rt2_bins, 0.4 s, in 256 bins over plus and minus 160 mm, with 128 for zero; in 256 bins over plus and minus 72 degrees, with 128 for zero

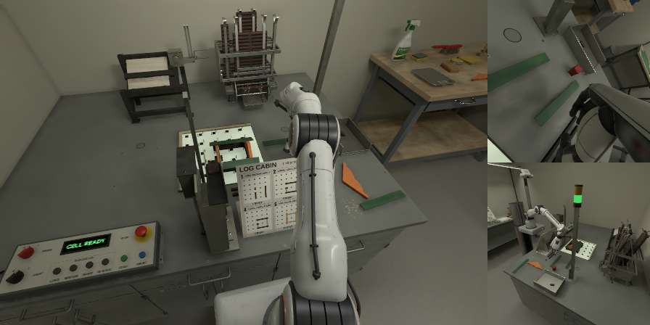R 697 -250 890, -34 30 -89, 12 -93 -36, 26, tips 24 33 155, 24 99 157, 9 62 106, -14 57 93, -31 55 85. Base. Head -12 47. Camera 21 139 1642, 67 -14 -73, -21 -98 0

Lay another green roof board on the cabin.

0 72 55 114 114 128 82 207 128 128 128 128 128 128 128 128 128 128 128 128 128 128 128 128 128 128 128 128
